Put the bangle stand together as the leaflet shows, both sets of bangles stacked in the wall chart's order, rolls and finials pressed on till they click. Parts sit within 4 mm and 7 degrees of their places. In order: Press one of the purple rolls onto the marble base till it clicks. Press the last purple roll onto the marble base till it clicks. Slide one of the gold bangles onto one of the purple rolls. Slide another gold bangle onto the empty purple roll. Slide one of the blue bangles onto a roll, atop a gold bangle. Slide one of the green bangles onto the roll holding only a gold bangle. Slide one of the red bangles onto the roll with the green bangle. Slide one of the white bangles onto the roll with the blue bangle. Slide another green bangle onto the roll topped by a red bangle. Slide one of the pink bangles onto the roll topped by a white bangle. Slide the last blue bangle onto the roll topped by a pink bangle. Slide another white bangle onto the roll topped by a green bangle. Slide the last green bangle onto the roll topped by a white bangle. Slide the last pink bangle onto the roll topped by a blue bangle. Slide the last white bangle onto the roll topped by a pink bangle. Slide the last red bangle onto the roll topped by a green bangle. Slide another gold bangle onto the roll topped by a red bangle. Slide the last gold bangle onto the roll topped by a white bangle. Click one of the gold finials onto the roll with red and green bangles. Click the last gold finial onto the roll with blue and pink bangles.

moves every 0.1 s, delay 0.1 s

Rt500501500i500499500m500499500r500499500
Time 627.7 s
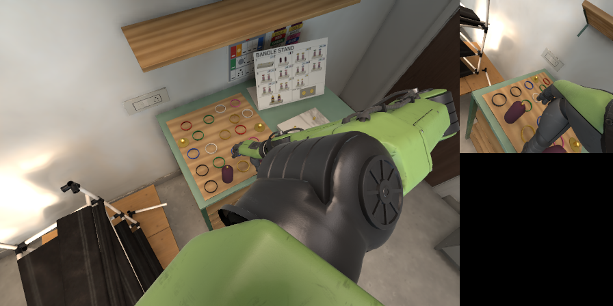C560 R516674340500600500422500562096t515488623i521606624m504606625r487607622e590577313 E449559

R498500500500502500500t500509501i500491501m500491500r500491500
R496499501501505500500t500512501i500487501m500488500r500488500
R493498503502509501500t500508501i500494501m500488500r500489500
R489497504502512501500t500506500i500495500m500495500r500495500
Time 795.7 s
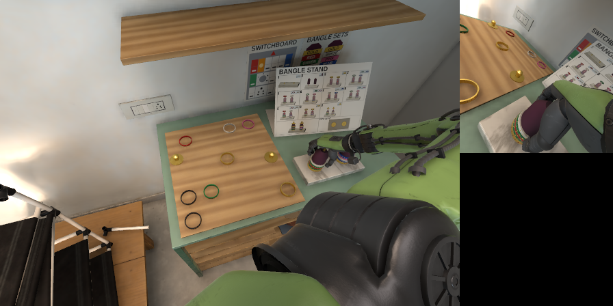C553 R588668368499600501435499576063t514506625i521585626m504584626r487579622e603566304 E463553

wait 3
Rt500501500
hold
hold
R500497499500496500500
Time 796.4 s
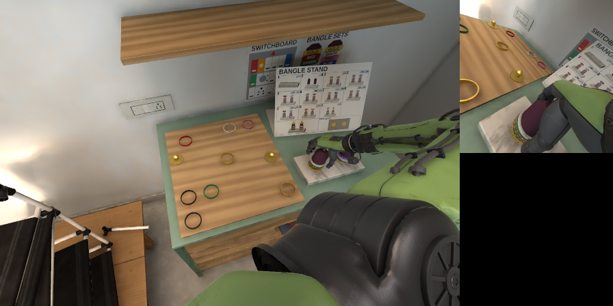C553 R588668368499600501435499576074t514502625i521591626m504591626r487592621e603566304 E463553

R500494499500492500500
R500490500500488499500
R500487500500485499500
R500484500500482500500
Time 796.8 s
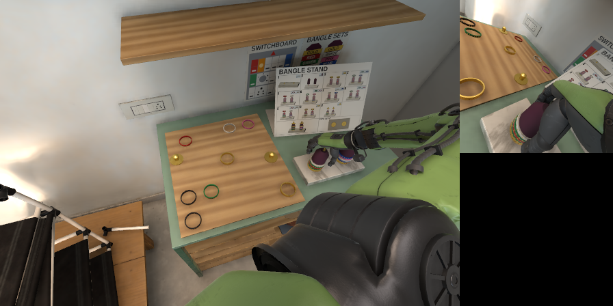C553 R588665368500600501425499566074t514502625i521591626m504591626r487592621e602564306 E463553

R500483499500481500500
R499481499500481500500
R499481499500481500500
R500480500500481500500
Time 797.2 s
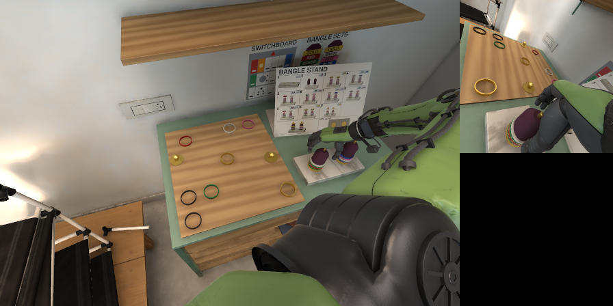C553 R588658368499600501410499543074t514502625i521591626m504591626r487592621e599560310 E463553

R500480500499481500500
R500480499499481500500
R499481499500481501500
R500483494499481502500
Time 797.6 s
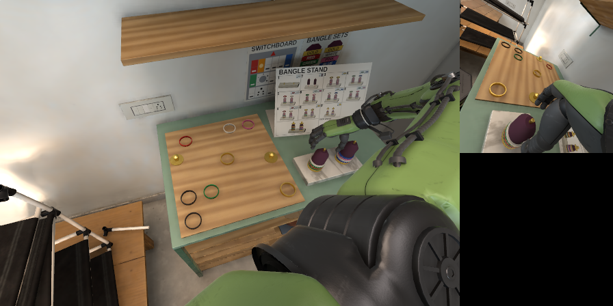C553 R588650368499600500401499516074t514502625i521591626m504591626r487592621e595556315 E463553

R500488487498484504500
R495506475497493508500
R487523467498503511500
R475532472500511510500
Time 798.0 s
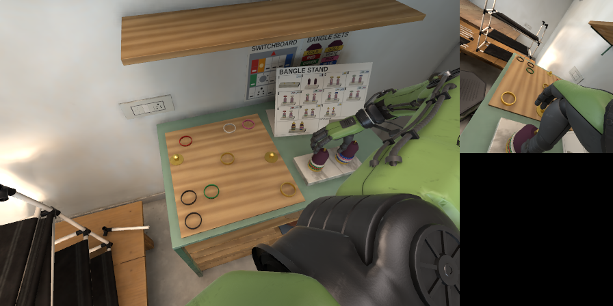C553 R586649360490600497400490499074t514502625i521591626m504591626r487592621e595555316 E463553

R463532481502514508500
R455530489504516506500
R451527493505517505500
R450524495505517504500
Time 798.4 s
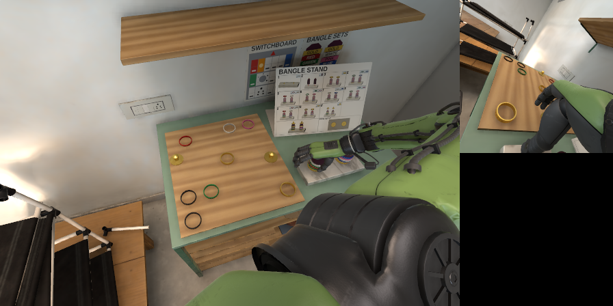C553 R569663353479598504404479519074t514502625i521591626m504591626r487592621e602564306 E463553

R449521495506518503500
R449517495506519502500
R449512494506519502500
R450508493506519501500
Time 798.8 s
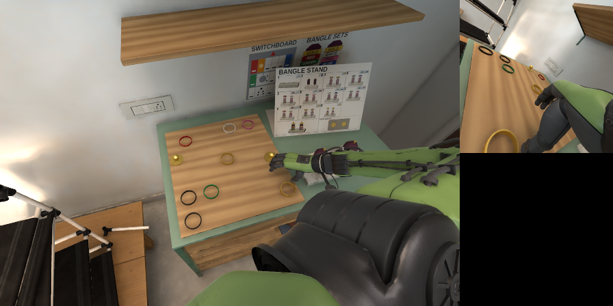C553 R547671351478596518413473542074t514502625i521591626m504591626r487592621e605575295 E463553

R452504492505519501500
R453499491504519500500
R453496490502519499500
R454493490500518499500
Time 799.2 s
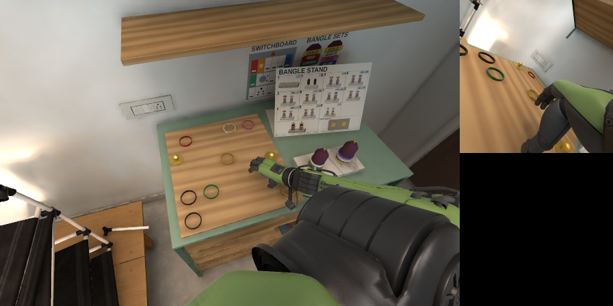C553 R527672347485594529429469563074t514502625i521591626m504591626r487592621e602595280 E463553

R454492491498516499500
R454491493496515498500
R453490494492513498500
R452491493488511498500
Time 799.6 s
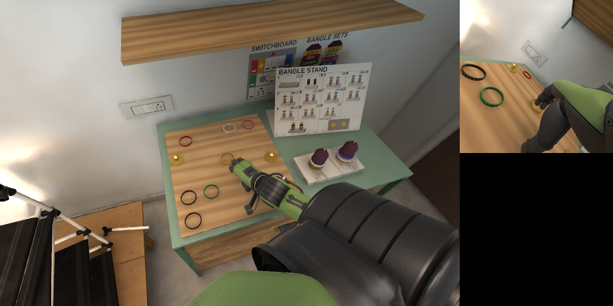C553 R507668344494596528445473579074t514502625i521591626m504591626r487592621e583619265 E463553

R451495493485509498500
R454505495484505498500
R461515496485502498500
R476519497490500499500
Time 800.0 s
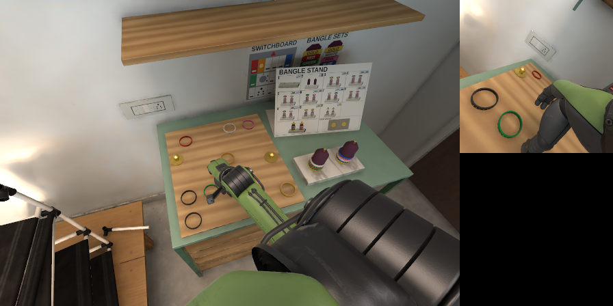C553 R488668341499600507454493589074t514502625i521591626m504591626r487592621e552634263 E463553

R490518498
R498511499
R500504499
R500500500500500500500
